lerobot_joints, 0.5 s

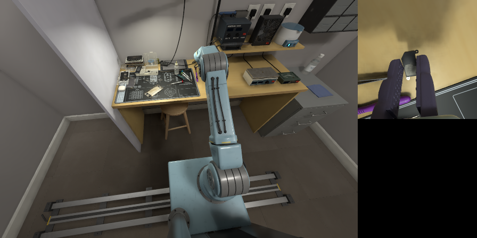R joints 0 56 -11 62 -34 77 -96, 706 -114 44, -8 -33 -94, -96 28 -2, 17. Torso joints 386. Base. Camera 11 176 612, 56 -7 -83, -12 -99 0
{"j1.pos": -0.5, "j2.pos": 56.4, "j3.pos": -10.6, "j4.pos": 61.8, "j5.pos": -33.8, "j6.pos": 77.2, "j7.pos": -95.8, "grip.pos": 24, "t1.pos": 386.1, "forward.pos": 0.0, "left.pos": 0.0, "turn_left.pos": 0.0}

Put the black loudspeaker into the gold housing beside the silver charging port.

{"j1.pos": -6.2, "j2.pos": 43.9, "j3.pos": -9.6, "j4.pos": 82.8, "j5.pos": -17.7, "j6.pos": 49.7, "j7.pos": -60.5, "grip.pos": 20, "t1.pos": 386.1, "forward.pos": 0.1, "left.pos": -0.1, "turn_left.pos": 0.0}
